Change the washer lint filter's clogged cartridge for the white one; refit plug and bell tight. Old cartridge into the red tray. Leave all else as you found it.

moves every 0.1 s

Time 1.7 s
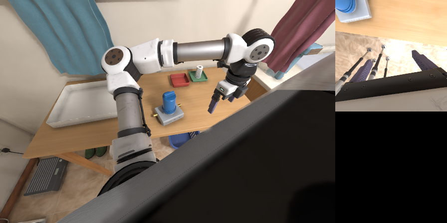C552 R557588325500600500586500552110e467544327

hold
B501498498
B502493492
B504487483
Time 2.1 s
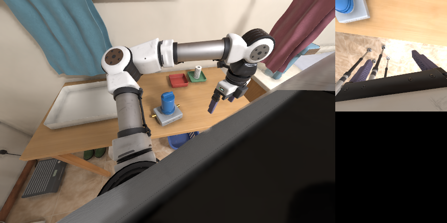C552 R557588325501600500586499552110e466544326

B505480474
B507473467
B508468460
B509464455
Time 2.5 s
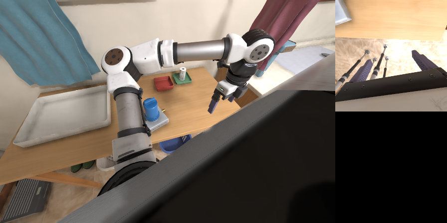C552 R557588325500600500586500552110e464544324

B510460451
B511458449
B511458447
B510458447
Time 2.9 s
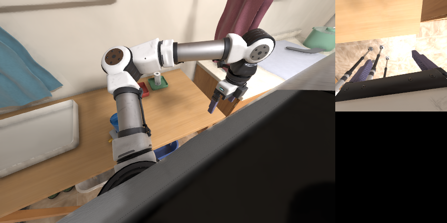C552 R557588325500600500586500552110e463544324

B510459449
B509462453
B509466457
B508471463
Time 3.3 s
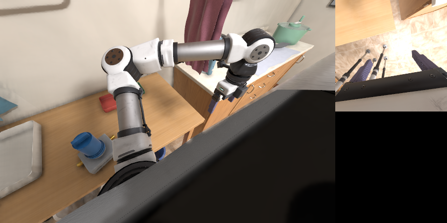C552 R557588325500600500586500552110e464544324

B506476470
B504482478
B503489486
hold
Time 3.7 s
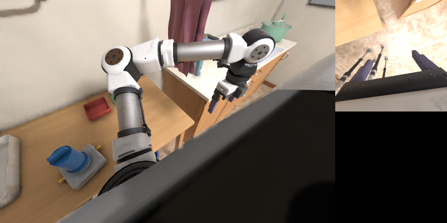C552 R557588325500600500586500552110e467544326

hold
hold
hold
hold
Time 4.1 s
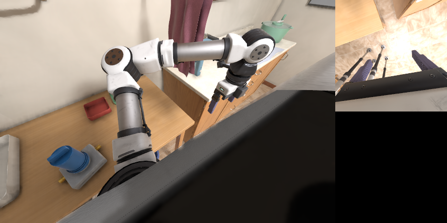C552 R557588325500600500586500552110e467544327

hold
hold
R483500501500501500500
R465500503500502500500
R447500502500503500500
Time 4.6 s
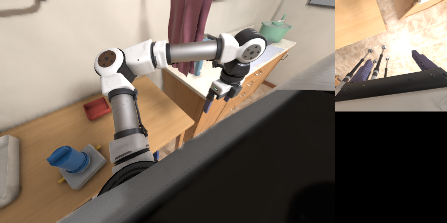C552 R550588326500600500586500551110e460546325

R437500499500503500500
R431500496500503501500e438510466
R430501494500504501500e439502455
R431501491499504500500e441499446
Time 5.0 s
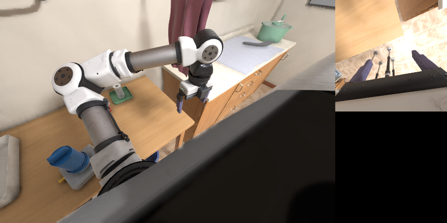C552 R522588325500600501589500546110e435549311

R431501488499504500500e444500438
R431501486500504501500e450497430
R432501484500504501500e457499426
R433501482499504501500e465500422
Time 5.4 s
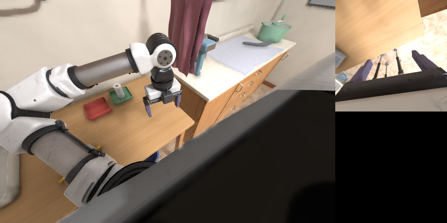C552 R493589320500600501591499541110e412549283

R433501481499504501500e473502420
R434501479500503501500e482500416
R434501477500503500500e492497414
R435501474499504500500e500497416
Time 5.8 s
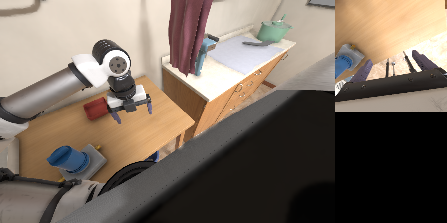C552 R465589312501600501593499536110e404550248

R436501473499504501500e507499423
R437501471500504501500e512504428
R437501469500504501500e519500433
R439501466499503501500e519506441
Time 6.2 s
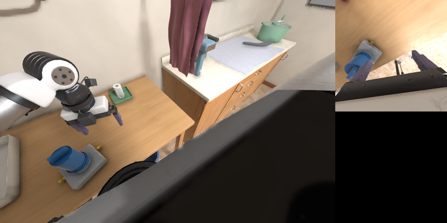C552 R439590300500600501595499530110e408551216

R441501464499503501500e519511450
R444501462500504500500e524505452
R449501462500504500500e523504460
R461500468
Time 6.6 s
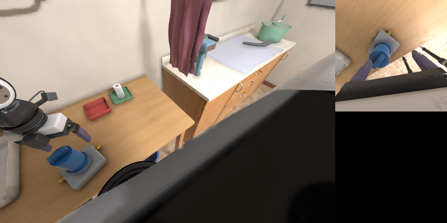C552 R415590285501600501597499525110e417555196

R474500477499501501500
R486500488499501501500
R495500496
hold
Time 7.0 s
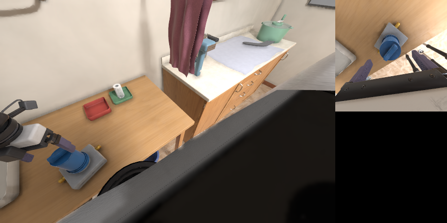C552 R408590279500600500597500524110e419557192

hold
R499508503
R498517506500499500485
R498524505
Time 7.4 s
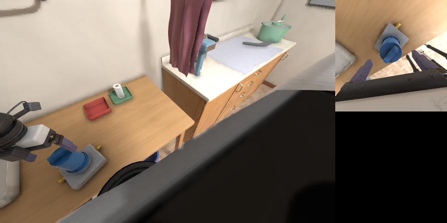C552 R407593280500600500597500524110e418559193

R499526502500499500472
R500524500500499500500
R500521500
R500516500
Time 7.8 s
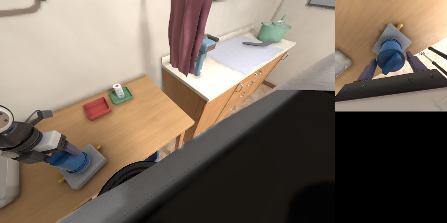C552 R407604280500600500597500526082e418564192

R501511500500499500500
R500506500
R500502500500500500460
R500500500500500500460
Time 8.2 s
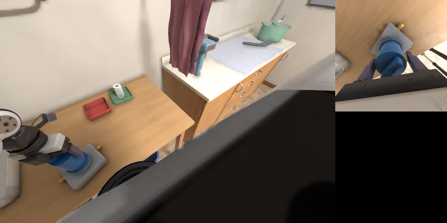C552 R407607280500600500596500526082e418566192

R500500500500500500460
R500500500500500500460
R501500500500500500490
R501500500500500500490
R501500500500500500490
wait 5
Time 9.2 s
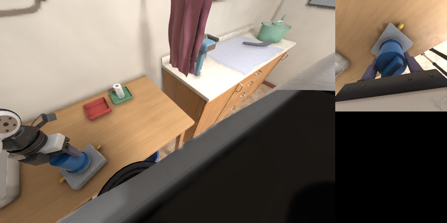C552 R407607280500600500596500526069e418566192

R501500500500482500500
R501500500500463500500e504486497
R501500500500449500500
R501500500500443500500
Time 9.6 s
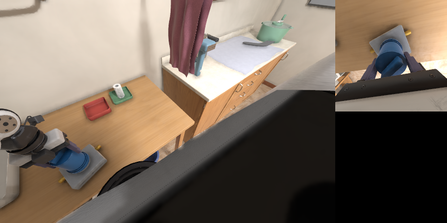C552 R407607280500600500569500573069e419561191

R501500500500441500500
R501500500500440500500
R501500500500440500500e508476499
R501500500500440500500
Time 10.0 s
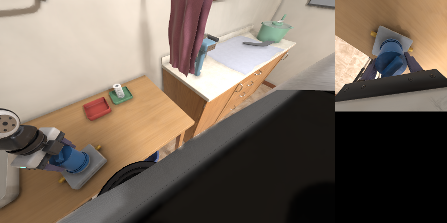C552 R407606280500600500490500599069e422553191

R501500501500440500500
R501500501500440500500
R501500501500440500500e502493501
R501500501500440500500
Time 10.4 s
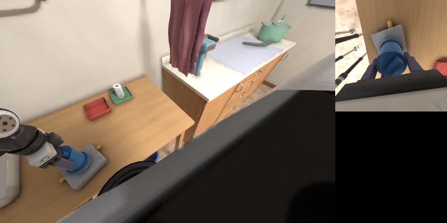C552 R407606280500600500417500556069e424546191

R501500501500440500500e500500500
R501500501500440500500e500499501
R501500501499441500500e498504500
R501500501499441500500e500497501
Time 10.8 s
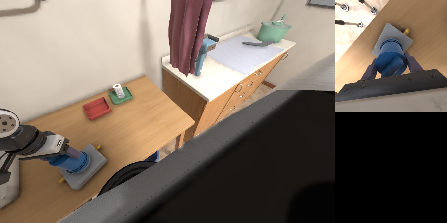C552 R407606280500600500403500474069e424545191

R501500501499440500500e498502501
R501500501499440500500e499498501
R501500501499440500500e498502500
R501500501499440500500e500497501
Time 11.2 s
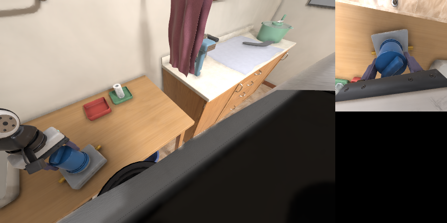C552 R407606280500600500458500409069e424546191

R500500501500440500500e499501501
R501500500500440500500e500499501
R500500500500441500500e498503501
R501500500500441499500e500499501
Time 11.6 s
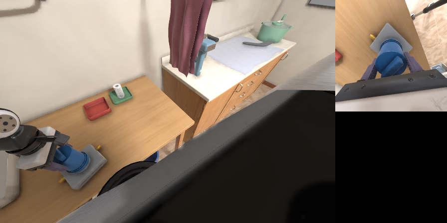C552 R407606280500600500541500409069e424546191

R501500500500440499500e499503500
R501500500500442499500e500499502
R501500500500449499500
R501500500500459499511
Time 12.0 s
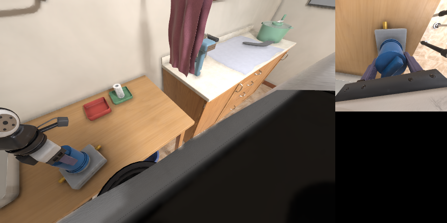C552 R407606280500600500594500465069e425544191

R501500500500476499500
hold
hold
hold
R500500500500500500500
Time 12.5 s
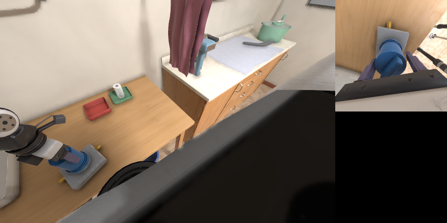C552 R407606280500600500598500478080e426541191

R500500500500503500500
R500500500500518500500
R500500500500535500500
R499500500500549500500e491523498
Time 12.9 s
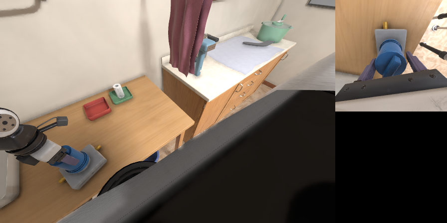C552 R407606280500600500589500454080e425544191

R499500501500556500500
R500500500500559500500
R500500500500559500500
R500500500500559500500
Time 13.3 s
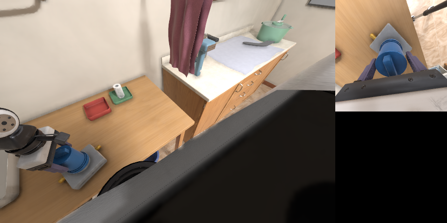C552 R407606280500600500526500403080e421553191

R500500500500559500500
R500500500500559500500e494522500
R500500500500559500500e495518501
R500500501500560500500e499502500
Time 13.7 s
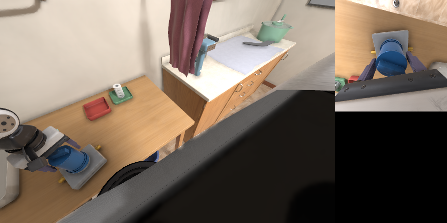C552 R407606280500600500443500418080e419562191

R500500500500560500500
R500500500500559500500e501498499
R500501500500559500500e501499499
R500500500500559500500
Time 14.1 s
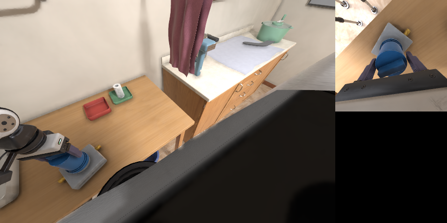C552 R407606280500600500400500490080e419561191

R500500500500559499500e500500499
R500500500500559499500e500499500
R500500500500559500500e500499500
R500500500500560500500e501497499
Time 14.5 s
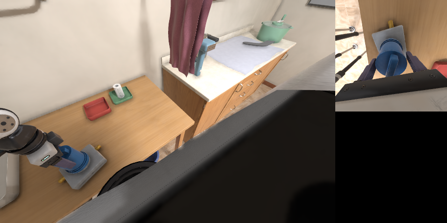C552 R407606280500600500428500569080e419562191

R500500500500560500500
R500500500500559500500e500500500
R500500501500559500500e500498500
R500500500500559500500e500501499
